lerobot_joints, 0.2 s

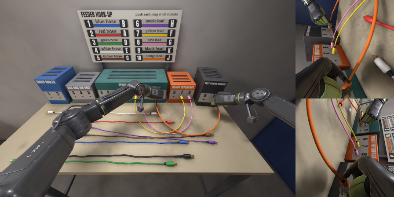R joints 75 61 -79 66 120 -44 -102, 633 -416 60, 61 -16 -77, 25 97 0, 2, tips 11 37 123, 16 63 126, 7 45 62, -10 43 56, -22 42 51. L joints 75 10 -75 58 76 -40 -62, 683 -46 64, 65 -1 -76, 1 100 0, 4, tips 16 -34 124, 15 -61 125, 7 -45 63, -10 -43 55, -22 -42 51. Torso joints 394. Base. Camera 110 -1 516, 79 1 -62, 1 -100 0
{"right_j1.pos": 74.7, "right_j2.pos": 61.4, "right_j3.pos": -78.9, "right_j4.pos": 66.1, "right_j5.pos": 120.1, "right_j6.pos": -43.5, "right_j7.pos": -102.1, "right_grip.pos": 2, "right_thumb_x.pos": 10.8, "right_thumb_y.pos": 37.2, "right_thumb_z.pos": 123.5, "right_index_x.pos": 16.5, "right_index_y.pos": 62.6, "right_index_z.pos": 125.7, "right_middle_x.pos": 6.6, "right_middle_y.pos": 45.2, "right_middle_z.pos": 62.4, "right_ring_x.pos": -10.0, "right_ring_y.pos": 43.1, "right_ring_z.pos": 55.7, "right_little_x.pos": -21.7, "right_little_y.pos": 41.6, "right_little_z.pos": 50.9, "left_j1.pos": 75.1, "left_j2.pos": 10.1, "left_j3.pos": -74.6, "left_j4.pos": 57.9, "left_j5.pos": 76.1, "left_j6.pos": -39.9, "left_j7.pos": -61.8, "left_grip.pos": 4, "left_thumb_x.pos": 16.0, "left_thumb_y.pos": -33.6, "left_thumb_z.pos": 124.0, "left_index_x.pos": 15.5, "left_index_y.pos": -61.2, "left_index_z.pos": 124.7, "left_middle_x.pos": 6.6, "left_middle_y.pos": -44.6, "left_middle_z.pos": 62.8, "left_ring_x.pos": -10.0, "left_ring_y.pos": -43.1, "left_ring_z.pos": 55.5, "left_little_x.pos": -22.1, "left_little_y.pos": -41.6, "left_little_z.pos": 50.6, "t1.pos": 394.2, "forward.pos": 0.0, "left.pos": 0.0, "turn_left.pos": 0.0}

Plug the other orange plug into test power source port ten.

{"right_j1.pos": 76.9, "right_j2.pos": 60.3, "right_j3.pos": -81.5, "right_j4.pos": 64.0, "right_j5.pos": 122.0, "right_j6.pos": -43.6, "right_j7.pos": -103.3, "right_grip.pos": 0, "right_thumb_x.pos": 17.8, "right_thumb_y.pos": 68.2, "right_thumb_z.pos": 108.5, "right_index_x.pos": 20.9, "right_index_y.pos": 29.4, "right_index_z.pos": 109.8, "right_middle_x.pos": 6.6, "right_middle_y.pos": 45.3, "right_middle_z.pos": 62.3, "right_ring_x.pos": -10.1, "right_ring_y.pos": 43.4, "right_ring_z.pos": 55.5, "right_little_x.pos": -21.3, "right_little_y.pos": 41.4, "right_little_z.pos": 51.3, "left_j1.pos": 75.3, "left_j2.pos": 10.1, "left_j3.pos": -74.5, "left_j4.pos": 57.8, "left_j5.pos": 76.3, "left_j6.pos": -40.1, "left_j7.pos": -61.9, "left_grip.pos": 0, "left_thumb_x.pos": 18.2, "left_thumb_y.pos": -62.9, "left_thumb_z.pos": 111.8, "left_index_x.pos": 21.7, "left_index_y.pos": -31.8, "left_index_z.pos": 110.1, "left_middle_x.pos": 6.6, "left_middle_y.pos": -44.7, "left_middle_z.pos": 62.8, "left_ring_x.pos": -10.2, "left_ring_y.pos": -43.3, "left_ring_z.pos": 55.1, "left_little_x.pos": -21.8, "left_little_y.pos": -41.6, "left_little_z.pos": 50.6, "t1.pos": 391.8, "forward.pos": 0.0, "left.pos": 0.0, "turn_left.pos": 0.0}
